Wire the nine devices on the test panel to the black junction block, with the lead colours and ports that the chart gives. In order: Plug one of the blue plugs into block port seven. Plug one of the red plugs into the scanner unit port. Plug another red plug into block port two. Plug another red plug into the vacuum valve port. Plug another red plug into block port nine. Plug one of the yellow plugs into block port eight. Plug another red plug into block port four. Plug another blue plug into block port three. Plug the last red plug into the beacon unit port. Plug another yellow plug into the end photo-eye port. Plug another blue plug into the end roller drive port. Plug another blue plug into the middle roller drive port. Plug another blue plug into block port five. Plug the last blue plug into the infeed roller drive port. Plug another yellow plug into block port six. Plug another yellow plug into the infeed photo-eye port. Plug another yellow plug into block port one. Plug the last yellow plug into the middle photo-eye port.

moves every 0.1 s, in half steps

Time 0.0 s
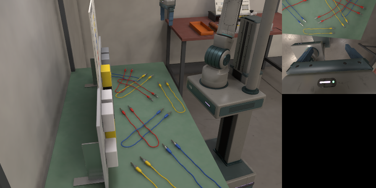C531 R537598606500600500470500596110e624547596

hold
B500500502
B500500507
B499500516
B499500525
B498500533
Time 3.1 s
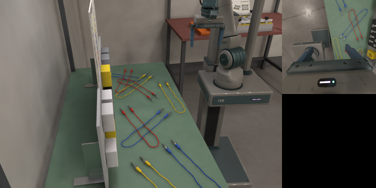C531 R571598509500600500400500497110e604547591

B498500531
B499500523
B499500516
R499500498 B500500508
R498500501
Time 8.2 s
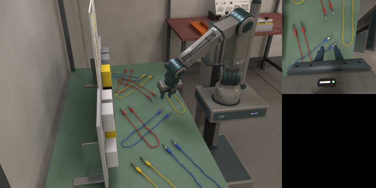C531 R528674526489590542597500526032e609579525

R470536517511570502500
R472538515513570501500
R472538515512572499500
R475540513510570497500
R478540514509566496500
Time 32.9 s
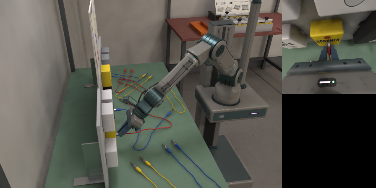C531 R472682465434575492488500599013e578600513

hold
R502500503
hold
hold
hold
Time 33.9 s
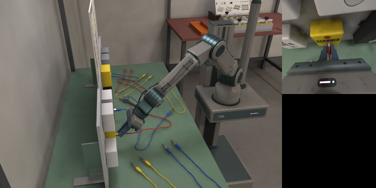C531 R472682465434574492488500599013e579600513

R500498500500500500500
hold
hold
hold
R502500499500500500519
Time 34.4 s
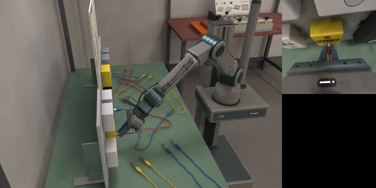C531 R472682465434574492488500599015e579600513

hold
hold
R500500503
R500498503
R514486512500504500500
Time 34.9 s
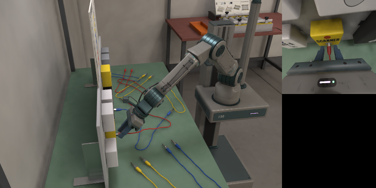C531 R472682465434575492488500599032e579600513

R532470527502508499500
R533460560500516497500
R517460596499526496500
R501472620499532496500
R491484627501532494468
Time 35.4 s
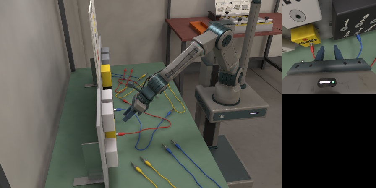C531 R477673487435576505508500600032e586590519

R485496627501532494500
R482504629499532496500
R485510627500532497500
R488514627499532496500e484494526
R492520626499532496500e480498527
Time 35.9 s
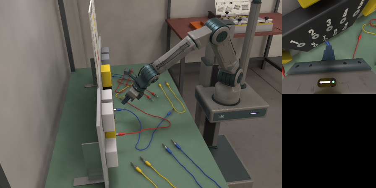C531 R474675521443579522536500593000e584587526

R495526627499532496500e478502524
R499534622499532496500e476506518
R501540620499532496500
R504550615498530497500
R507558606498526497500
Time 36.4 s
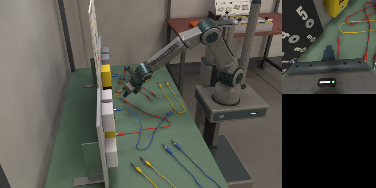C531 R475686553454581536561500579000e577589531

R506560580498520497500
R501552549499514498500
R501532522
R500514507
hold
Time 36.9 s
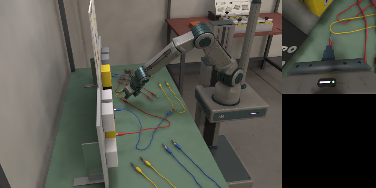C531 R475695562458582539567500574000e571594531

hold
hold
R502498499500500500532
hold
hold
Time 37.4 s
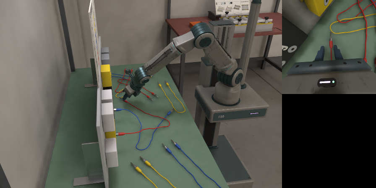C531 R475695562458582539567500574031e571594531

hold
hold
hold
hold
hold
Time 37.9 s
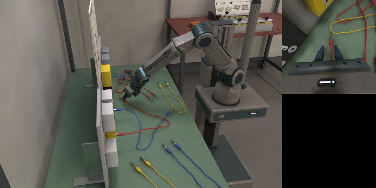C531 R475695562458582539567500574032e571594531

hold
hold
hold
R491506514500504500500
R481514528500508500500
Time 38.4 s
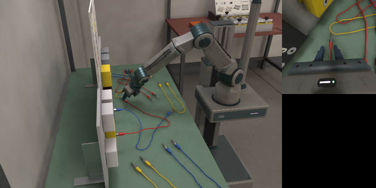C531 R474696564458582540569500573032e570594531

R477528534500510500500
R484536529500508500500
R490532517
R496520508
R498514501
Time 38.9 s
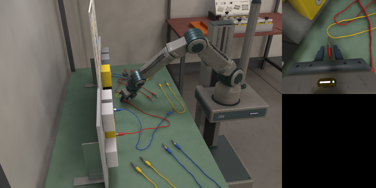C531 R471703569460582541572500570032e563600531

R500510500
R500506500
hold
R500508500500500500468
hold
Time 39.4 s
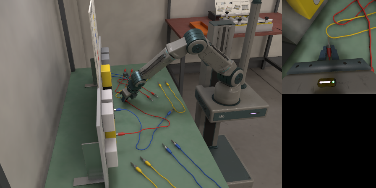C531 R471703569460582542572499569014e563601531

hold
hold
hold
hold
hold
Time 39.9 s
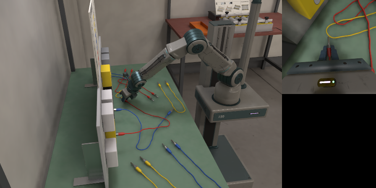C531 R471703569460581542572499569013e563601531

hold
hold
hold
hold
hold
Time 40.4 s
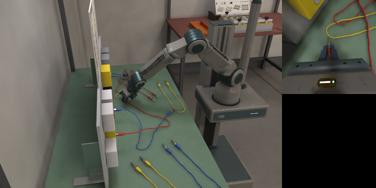C531 R471703569460581542572499569013e563601531

hold
hold
R501482484497492500500
R505456466496482501500
R515430442498470501500
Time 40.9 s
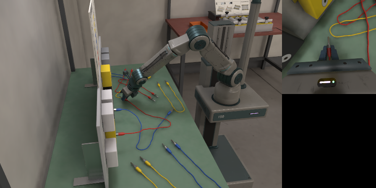C531 R472697565457582537566501575013e566597532

R524422416497458500500
R522424398499452498500
R522428393499448498500e554448540
R517436387499446498500e543460543
R514440386499446498500e532470541
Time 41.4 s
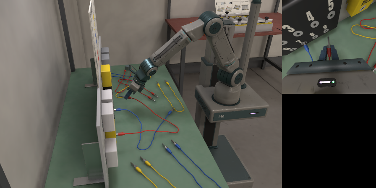C531 R477679537446583514526501597013e582583541

R509444383499446498500e517482534
R503450384500448497500e503490528
R490468408499456498500
R482486437500468500500
R484498467500482500500
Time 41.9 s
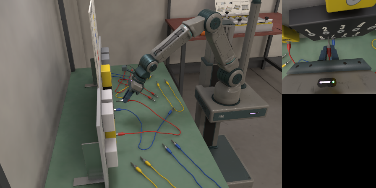C531 R475670513446584493488500599013e582581547

R495500486
hold
hold
hold
hold
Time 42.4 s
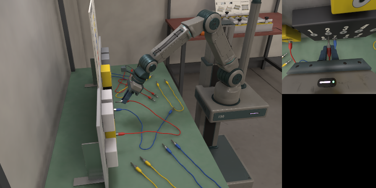C531 R475670513446584492487501599013e581582547

hold
R500502503
hold
hold
hold
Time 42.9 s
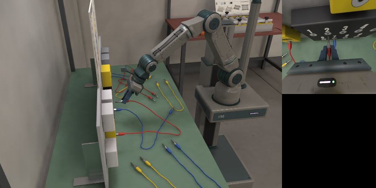C531 R475670513446584492487501599013e581582547

hold
hold
hold
hold
hold
